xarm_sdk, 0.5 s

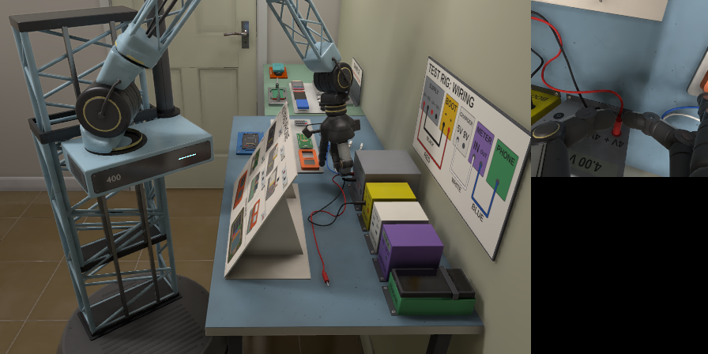R 386 534 54, 23 1 -97, -85 49 -19, 8, tips 0 -18 158, 30 114 166, 0 14 160, -30 117 163. Base. Camera 1170 -339 683, -70 53 -49, 60 80 1
arm.set_servo_cartesian([386.0, 534.4, 53.7, -168.7, 6.6, -118.5])
arm.set_gripper_position(45)
arm.move_thumb(0.0, -17.5, 157.8)
arm.move_index(30.3, 113.6, 165.9)
arm.move_middle(0.0, 13.8, 159.7)
arm.move_ring(-30.3, 116.6, 163.5)
base.move(0.0, 0.0, 0.0)

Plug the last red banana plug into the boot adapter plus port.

arm.set_servo_cartesian([403.9, 499.1, 131.4, -170.7, 8.3, -130.6])
arm.set_gripper_position(96)
arm.move_thumb(0.0, -21.3, 158.0)
arm.move_index(30.3, 124.7, 157.1)
arm.move_middle(0.0, 19.6, 160.2)
arm.move_ring(-30.3, 124.6, 157.1)
base.move(-0.2, 0.0, 0.0)
